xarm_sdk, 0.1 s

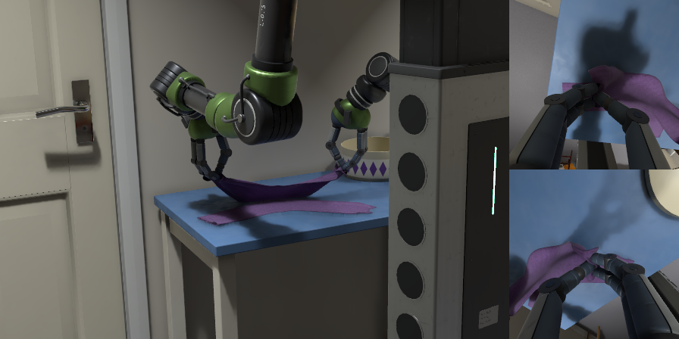R 387 -141 92, 9 7 -99, -78 -61 -12, 0, tips 0 -8 145, 12 4 146, -12 4 147. L 501 146 92, 1 -12 -99, 9 -99 12, 0, tips 0 7 145, 12 -4 146, -12 -4 146. Camera -1026 970 528, 83 -51 -24, -53 -85 -3
right.set_servo_cartesian([387.2, -141.0, 92.0, -173.1, -0.1, -52.1])
right.set_gripper_position(0)
right.move_thumb(0.0, -7.8, 145.4)
right.move_index(11.5, 3.9, 146.0)
right.move_middle(-11.5, 4.2, 146.6)
left.set_servo_cartesian([500.9, 146.2, 92.4, 173.2, -0.2, 4.9])
left.set_gripper_position(0)
left.move_thumb(0.0, 7.4, 145.3)
left.move_index(11.5, -3.6, 146.4)
left.move_middle(-11.5, -3.8, 146.2)

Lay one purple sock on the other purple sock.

right.set_servo_cartesian([343.6, -125.0, 63.4, -173.2, 0.0, -52.0])
right.move_thumb(0.0, 19.8, 128.2)
right.move_index(11.5, -16.3, 134.7)
right.move_middle(-11.5, -17.5, 134.1)
left.set_servo_cartesian([456.0, 162.8, 63.4, 173.3, 0.0, 5.1])
left.move_thumb(0.0, -19.7, 128.1)
left.move_index(11.5, 16.8, 134.1)
left.move_middle(-11.5, 16.6, 134.9)
